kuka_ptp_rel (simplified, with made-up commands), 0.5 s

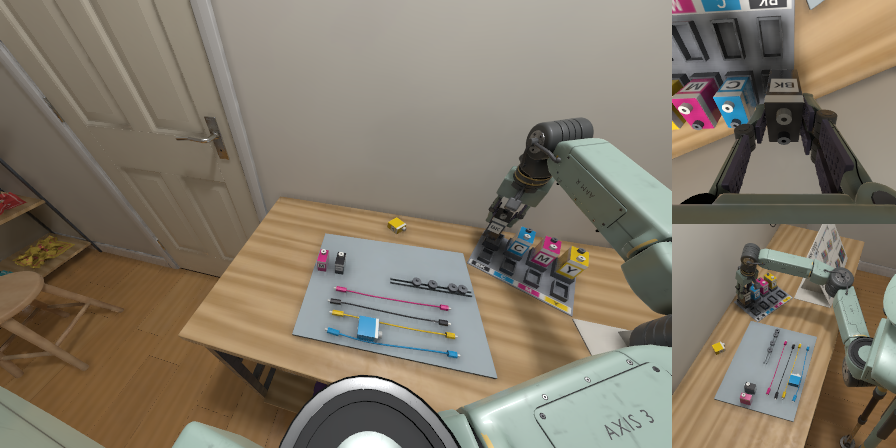R joints 64 103 -83 79 -88 87 -139, 823 -256 117, 25 -11 -96, 41 91 1, 35. Torso joints 588. Base. Head 19 43. Camera 235 27 523, 69 24 -68, 33 -95 0

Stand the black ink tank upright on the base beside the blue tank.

PTP_REL {A1 -1.02, A2 -1.76, A3 -1.32, A4 -4.15, A5 -0.87, A6 -1.58, A7 -5.59}
GRIP(27.5)
